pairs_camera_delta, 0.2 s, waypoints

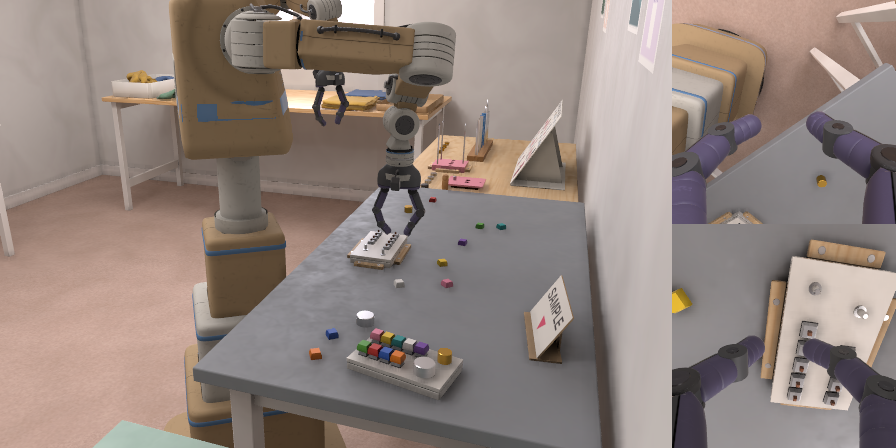R 136 10 1338, 0 94 34, -97 -8 23, 27, tips 0 -22 147, 0 21 147. L -16 -301 1756, 0 94 35, 83 -20 53, 32, tips 0 24 147, 0 -24 147. Base. Camera 1378, -1 -94 -34

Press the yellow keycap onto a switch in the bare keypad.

R: position x=+42 y=-2 z=-18 rotation rx=-0.1 ry=-10.7 rz=-3.9 grip=+1 thumb thumb_x=+0 thumb_y=-1 thumb_z=+0 index index_x=+0 index_y=+0 index_z=+0 | L: position x=-1 y=+1 z=+0 rotation rx=+0.2 ry=+0.1 rz=+0.0 grip=+1 index index_x=+0 index_y=+0 index_z=+0 | base forward=+0 left=+0 turn_left=+0.1
